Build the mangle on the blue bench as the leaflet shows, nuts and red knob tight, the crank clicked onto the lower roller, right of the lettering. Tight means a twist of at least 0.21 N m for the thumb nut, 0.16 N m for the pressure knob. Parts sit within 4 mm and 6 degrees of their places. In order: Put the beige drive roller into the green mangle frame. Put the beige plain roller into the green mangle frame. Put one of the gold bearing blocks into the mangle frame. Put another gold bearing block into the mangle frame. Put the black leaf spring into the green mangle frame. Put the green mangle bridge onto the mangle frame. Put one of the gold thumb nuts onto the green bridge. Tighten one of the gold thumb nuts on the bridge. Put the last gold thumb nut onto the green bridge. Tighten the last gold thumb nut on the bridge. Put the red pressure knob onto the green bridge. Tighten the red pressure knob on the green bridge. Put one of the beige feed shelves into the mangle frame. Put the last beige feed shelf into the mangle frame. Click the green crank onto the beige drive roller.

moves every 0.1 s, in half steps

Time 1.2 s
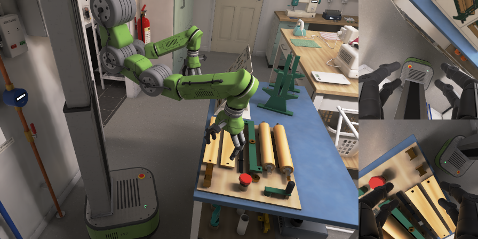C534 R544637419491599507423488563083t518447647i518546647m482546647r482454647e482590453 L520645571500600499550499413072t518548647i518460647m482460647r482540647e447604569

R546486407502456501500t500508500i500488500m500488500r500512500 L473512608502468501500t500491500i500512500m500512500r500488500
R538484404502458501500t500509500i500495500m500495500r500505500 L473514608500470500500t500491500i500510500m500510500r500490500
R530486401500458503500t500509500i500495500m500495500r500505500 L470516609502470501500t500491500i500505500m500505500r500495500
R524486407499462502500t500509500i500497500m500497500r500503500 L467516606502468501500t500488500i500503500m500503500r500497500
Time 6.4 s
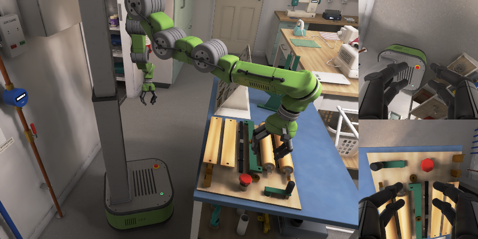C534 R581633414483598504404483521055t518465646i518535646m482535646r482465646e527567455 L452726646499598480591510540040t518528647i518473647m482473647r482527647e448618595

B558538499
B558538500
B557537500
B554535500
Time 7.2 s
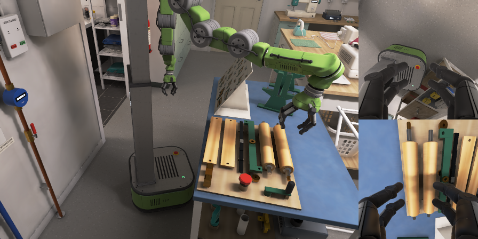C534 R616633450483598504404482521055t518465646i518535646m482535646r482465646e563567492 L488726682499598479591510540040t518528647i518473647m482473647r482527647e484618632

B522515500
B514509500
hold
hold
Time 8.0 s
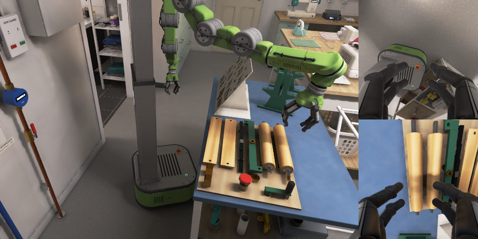C534 R620633453483598504404482521055t518465646i518535646m482535646r482465646e569566497 L492726686499598480591510540040t518528647i518473647m482473647r482527647e489618638

hold
hold
hold
R496498499
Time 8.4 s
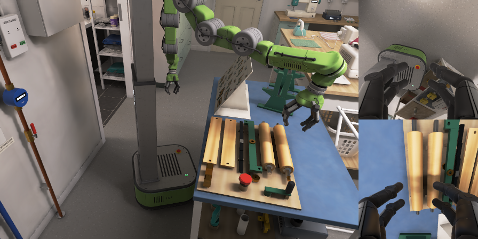C534 R620633454483598504404482521055t518465646i518535646m482535646r482465646e569567497 L492726686499598479591510540040t518528647i518473647m482473647r482527647e489618638

R497504500 L497506500
R499518502e502518501 L499520502e500518503
R498534503e502536501 L500536503e500536500
R498544503e500546500 L499546502e500546500
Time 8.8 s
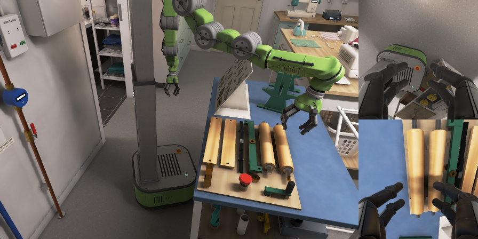C534 R620638454483598504404482521055t518465646i518535646m482535646r482465646e569570497 L492731686499598479591510540040t518528647i518473647m482473647r482527647e489622638

R499542502e500544500 L499546502e500544500
R497534500e500540500 L499538502e501542496
R497518500e500524500 L497520500e499528494
hold
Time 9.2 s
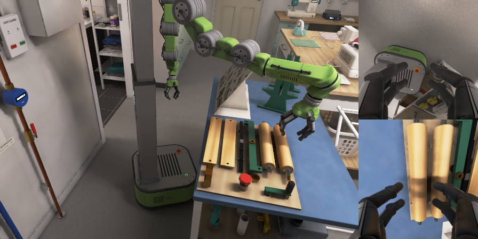C534 R620645454483598504404482521055t518465646i518535646m482535646r482465646e569578497 L492737686499598480591510540040t518528647i518473647m482473647r482527647e489630638

hold
L500502500
hold
hold
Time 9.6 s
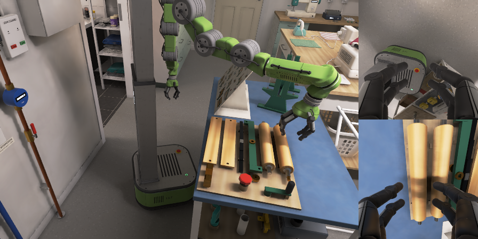C534 R620644454483598504404483521055t518465646i518535646m482535646r482465646e569578497 L492738686499598479591510540040t518528647i518473647m482473647r482527647e489630638

R496508502
R493522503
R490536503
R489544502
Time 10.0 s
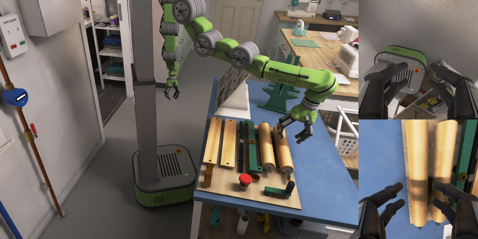C534 R619649454483598504404482521055t518465646i518535646m482535646r482465646e568581498 L492738686499598479591510540040t518528647i518473647m482473647r482527647e489630638

R489548502
R489550505
R490542503498500499500
R490532503
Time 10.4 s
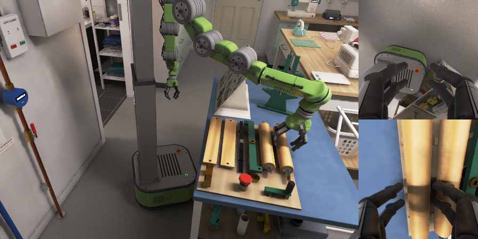C534 R617659454483598504404482521055t518465646i518535646m482535646r482465646e567586498 L492738686499598479591510540040t518528647i518473647m482473647r482527647e489630638

R493520503
R496512502
hold
hold
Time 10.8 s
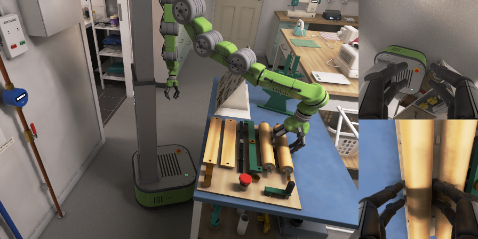C534 R617663454483598504404483521055t518465646i518535646m482535646r482465646e567587498 L492738686499598479591510540040t518528647i518473647m482473647r482527647e489630638

R499498502
hold
Rt500501500i500499500m500499500r500501500
R497498500t500505500i500496500m500496500r500504500
hold
Rt500505500i500495500m500495500r500505500
Rt500505500i500496500m500500501r500504500
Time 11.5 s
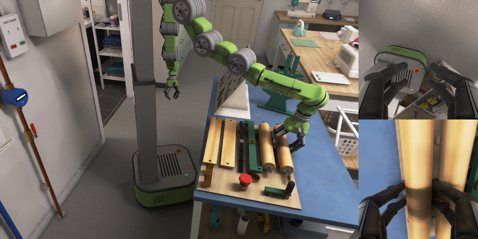C534 R617663454483598504404483521047t518469646i518533646m482533646r482468646e567587498 L492738686499598479591510540040t518528647i518473647m482473647r482527647e489630638

Rt500499500i500501500m500501500r500504500
Rt500502500i500498500m500497500r500502500
Rt500519494i500472491m500471491r500526492
Rt500535485i500451477m500451477r500546477
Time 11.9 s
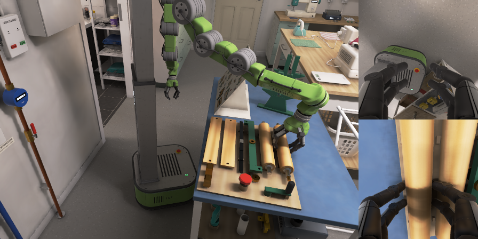C534 R617663454483598504404483521047t518470647i518533646m482533647r482470646e567587498 L492738686499598479591510540040t518528647i518473647m482473647r482527647e489630638

Rt500542478i500443465m500443465r500555465
hold
Ri500445466
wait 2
R498484503
R498468503
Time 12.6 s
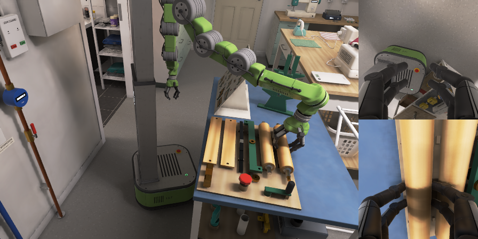C534 R617663455483598504404482521042t518472646i518530646m482530646r482472646e567588498 L492738686499598479591510540040t518528647i518473647m482473647r482527647e489630638

R502448504
R506432512
R515418528498502499500
R526416543
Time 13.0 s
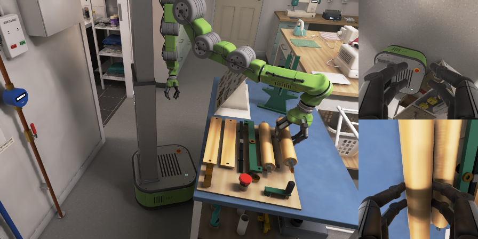C534 R619652457484599503404483521042t518472646i518530646m482530646r482472646e566585501 L492737686499598480591510540040t518528647i518473647m482473647r482527647e489630638

R537422558500504497500
R545428568500506497500
R547432575500506497500
R548430578500506497500
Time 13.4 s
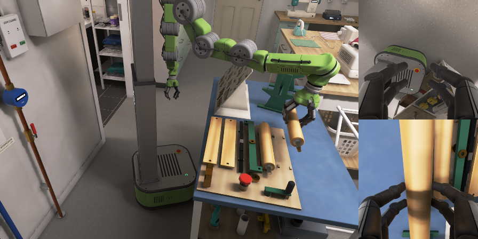C534 R628638470486599503404485525042t518472646i518530646m482530646r482472646e569580507 L492737686499598479591510540040t518528647i518473647m482473647r482527647e489630638

R547432579500506497500
R544430580501506496500
R543430582501506496500
R540432582500506497500
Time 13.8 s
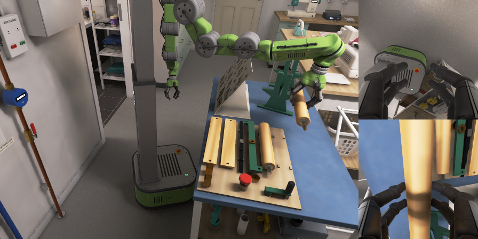C534 R638625486488599503405488529042t518472646i518530646m482530646r482472646e574574514 L492738686499598479591510540040t518528647i518473647m482473647r482527647e489630638

R539434584500506497500
R536436584500506497500
R533440589501504496500
R530446592499506494500
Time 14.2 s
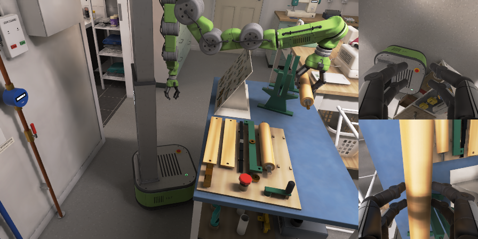C534 R646614504491599503406490533042t518472646i518530646m482530646r482472646e579567522 L492738686499598479591510540040t518528647i518473647m482473647r482527647e489630638

R527454597498506496500
R525458601498506496500
R521464603500506497500
R519464604501508496500
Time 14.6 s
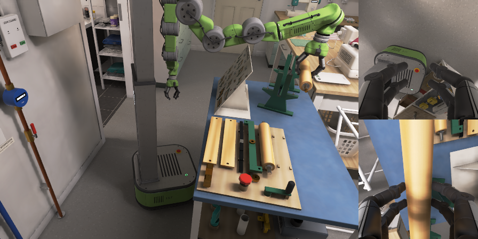C534 R652607525493600502408493537042t518472646i518530646m482530646r482472646e582564532 L492738686499598479591510540040t518528647i518473647m482473647r482527647e489630638

R515466604499508494500e510484551
R511468606499506494500e509482553 L497500500
R507472608498506496500e509484553
R506474607498506496500e511488554
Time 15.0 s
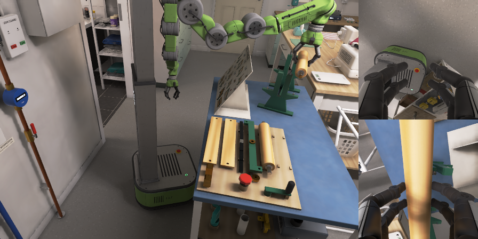C534 R656602544496600502409496542042t518472646i518530646m482530646r482472646e584561543 L492738686499598479591510540040t518528647i518473647m482473647r482527647e489630638

R504478606498506496500e508490555
R502484604501506496500e506488553
R499490595501506496500e505488548
R498492579500506497500
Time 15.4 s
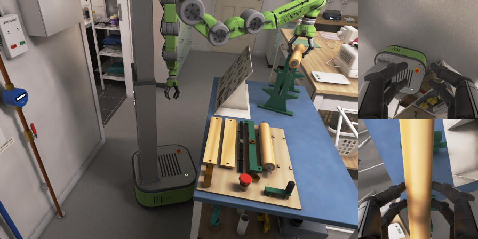C534 R657600569499600500412499547042t518472646i518530646m482530646r482472646e585559554 L492738686499598479591510540040t518528647i518473647m482473647r482527647e489630638

R495494555500504497500
R496492534
R497492515
hold
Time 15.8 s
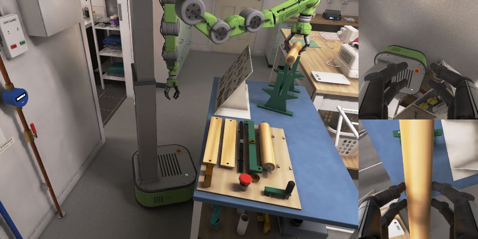C534 R658600578500600500412500548042t518472646i518530646m482530646r482472646e585559559 L492738687499598479591510540040t518528647i518473647m482473647r482527647e489630638

hold
hold
hold
hold
R494492498
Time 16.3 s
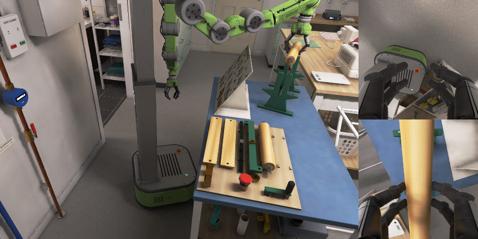C534 R658600578500600500412500548042t518472646i518530646m482530646r482472646e585559559 L492738686499598479591510540040t518528647i518473647m482473647r482527647e489630638

R493492495
hold
hold
hold
R496506499
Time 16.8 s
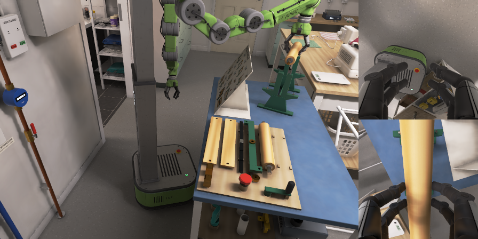C534 R657600577500600500412500548042t518472646i518530646m482530646r482472646e585560559 L492738686499598479591510540040t518528647i518473647m482473647r482527647e489630638

R494524498
R493542500
R494548498
R494548498
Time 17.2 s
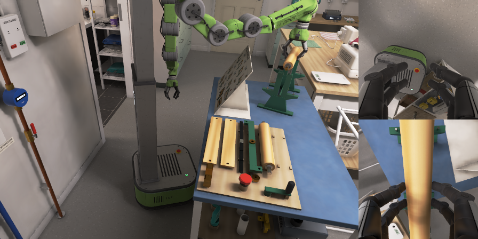C534 R657609577500600500412500548042t518472646i518530646m482530646r482472646e584567559 L492738686499598479591510540040t518528647i518473647m482473647r482527647e489630638

R494546498
R496550499
R496558499
R496566499
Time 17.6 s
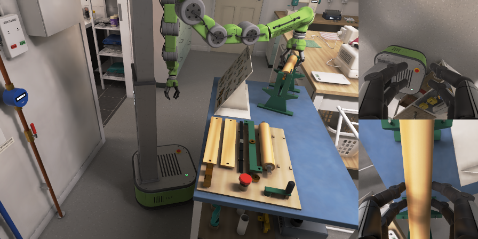C534 R657620577500600500412500548042t518472646i518530646m482530646r482472646e583575559 L492738686499598479591510540040t518528647i518473647m482473647r482527647e489630638

R497570498
R496570499
R496568499
R496558499
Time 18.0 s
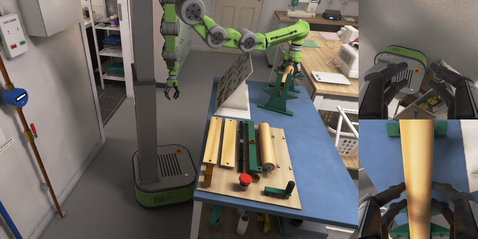C534 R657638577500600500412500548042t518472646i518530646m482530646r482472646e582583558 L492738686499598479591510540040t518528647i518473647m482473647r482527647e489630638

R496542499
R496522499
R496508499
hold
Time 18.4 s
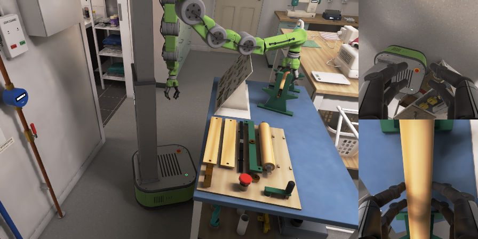C534 R657646577500600500412500548042t518472646i518530646m482530646r482472646e582586558 L492738686499598479591510540040t518528647i518473647m482473647r482527647e489630638

hold
hold
R496496499t500522492i500468488m500467488r500532487
Rt500499500i500499500m500499500r500501500
Ri500501500m500501500r500499500
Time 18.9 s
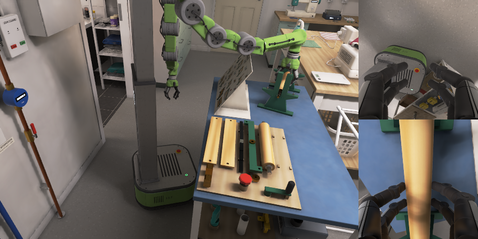C534 R657646577500600500412500548045t518470646i518531646m482531646r482471646e581586558 L492738686499598479591510540040t518528647i518473647m482473647r482527647e489630638

Rt500499500i500501500m500501500r500499500
Rt500499500i500501500m500501500r500499500
R497500498t500498500i500502500m500502500r500499500
Rt500495500i500505500m500505500r500494500
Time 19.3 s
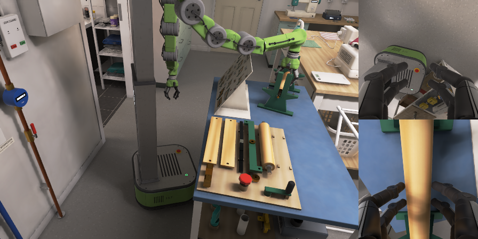C534 R657646577500600500412500548049t518468646i518533646m482533646r482468646e582586558 L492738686499598479591510540040t518528647i518473647m482473647r482527647e489630638

Rt500494500r500494500
Rt500496500i500503500m500503500r500495500
Rr500498500
R497488498
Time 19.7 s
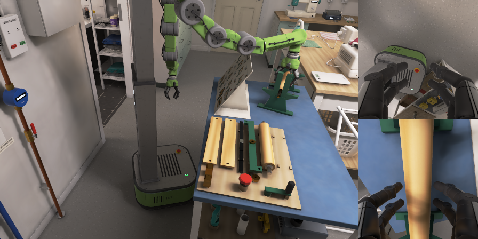C534 R657646577500600500412500548057t518464646i518537646m482537646r482463646e582586558 L492738686499598479591510540040t518528647i518473647m482473647r482527647e489630638

R496468495
R492448484
R485438472502498501500
R478430458
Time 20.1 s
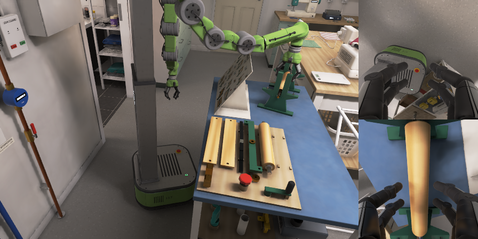C534 R655635573500600501412500547057t518464646i518537646m482537646r482463646e581585557 L492738687499598479591510540040t518528647i518473647m482473647r482527647e489630638

R473428442500496503500
R468428434499496504500
R467428428501494506500e483452466 Le500500500
R467430425501494506500t500502500i500497500m500497500r500503500e478434462 Le501500498
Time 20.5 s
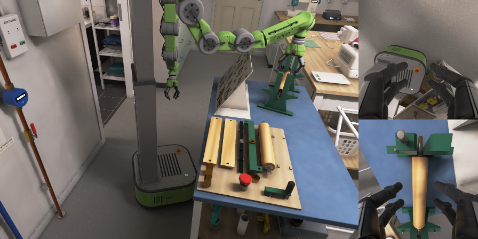C534 R650622562499600501411499545057t518464646i518537646m482537646r482463646e577581550 L492738686499598479591510540040t518528647i518473647m482473647r482527647e489630638

R464434423501494506500t500507500i500489499m500489499r500511499e475432463 Le500502500
R460444421501494506500t500502500i500496500m500496500r500504500e475444463 Le502502501
R460460418501494506500t500499500i500502500m500502500r500498500
R460480415501494506500t500497501
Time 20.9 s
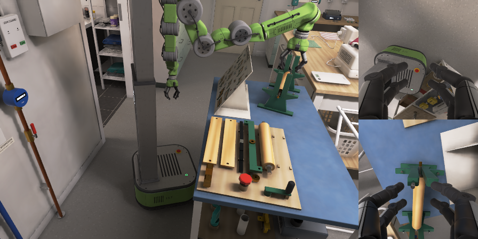C534 R642610543497600503409496541051t518466646i518533646m482533646r482467646e570570542 L492738686499598479591510540040t518528647i518473647m482473647r482527647e489631638

R459502410501494506500
R457520408501494506500
R457530408501494506500
R459534410499494504500
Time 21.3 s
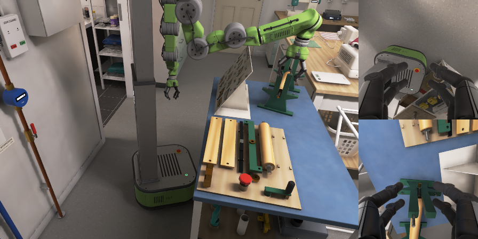C534 R633614524494600504407493537054t518465647i518536646m482536646r482465646e564571534 L492738686499598479591510540040t518528647i518473647m482473647r482527647e489631637

R459538410499494504500
R457538411501494506500
R457538411501494506500
R457538411499494504500
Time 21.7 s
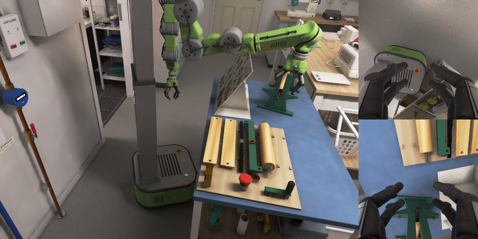C534 R625623505490599504406490532054t518465647i518536646m482536646r482464646e559574526 L492738686499598479591510540040t518528647i518473647m482473647r482527647e489631637

R457540411499494504500
R459538412500492503500
R459538412499492504500
R459538412499494504500
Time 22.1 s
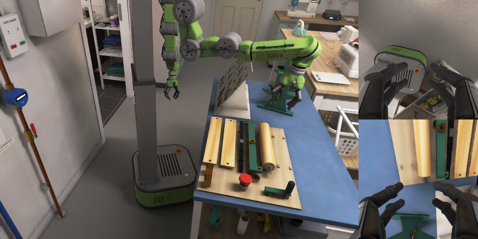C534 R616631487487599504405486527054t518465647i518536646m482536646r482464646e556577519 L492738686499598479591510540040t518528647i518473647m482473647r482527647e489631638

R459536412499494502500
R457538411499494502500
R457536411499494504500
R462534419499494504500e498514462
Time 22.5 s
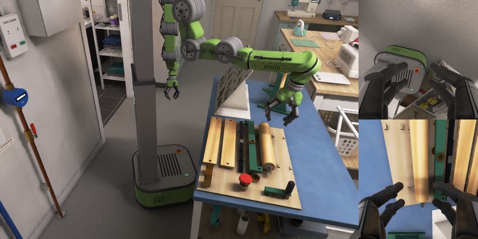C534 R609638470485599504404484524054t518465647i518536646m482536646r482464646e555580511 L492738686499598479591510540040t518528647i518473647m482473647r482527647e489631638

R466530430e497516466 Le502498501
R474522447499496502500e497512473
R481512465
R487508481
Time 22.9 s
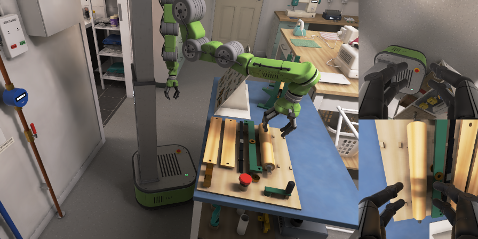C534 R604644458483598504404482521054t518465647i518536646m482536646r482464646e555582505 L492738686499598479591510540040t518528647i518473647m482473647r482527647e489631638

hold
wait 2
R497498500
hold
hold
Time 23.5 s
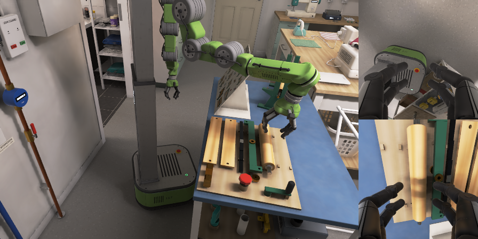C534 R603644457483598504404483521054t518465647i518536646m482536646r482464646e555582504 L492738686499598479591510540040t518528647i518473647m482473647r482527647e489631637

R499498502
R500500503
hold
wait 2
R494512501
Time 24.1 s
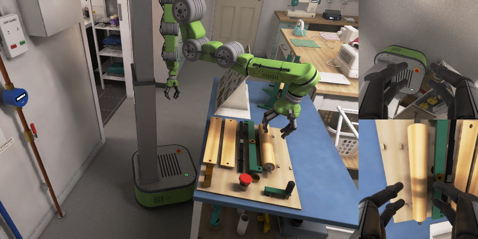C534 R604644457483598504404483521054t518465647i518536646m482536646r482464646e555583504 L492738686499598479591510540040t518528647i518473647m482473647r482527647e489631637

R493526503
R490540503
R490546503
R488550504
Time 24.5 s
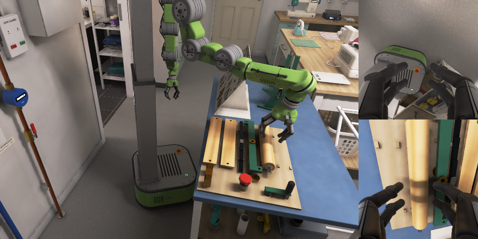C534 R602651457483598504404482521054t518465647i518536646m482536646r482464646e554587505 L492738686499598479591510540040t518528647i518473647m482473647r482527647e489631637

R488548504498498499500
R490540503
R493530503
R494518501
